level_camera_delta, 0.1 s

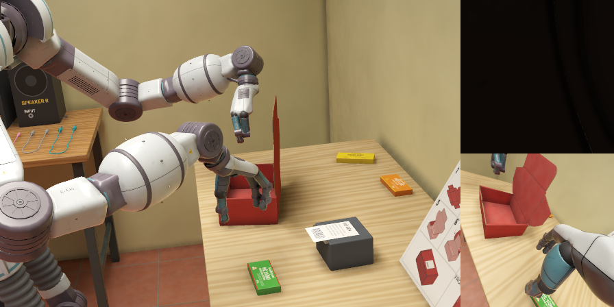R -31 685 1444, 0 100 1, 79 -1 61, 88, tips 22 6 153, 30 114 155, 6 114 155. L -16 659 1887, 0 100 0, 12 0 99, 26, tips 24 -26 133, 25 -90 135, 9 -55 93. Base. Camera 823, -3 35 94, 100 8 0

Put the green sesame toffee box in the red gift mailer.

R513508465499517499498t500500500i500497500m500496500 L500500500500500500499t500500500i500500500m500500500 B500500500
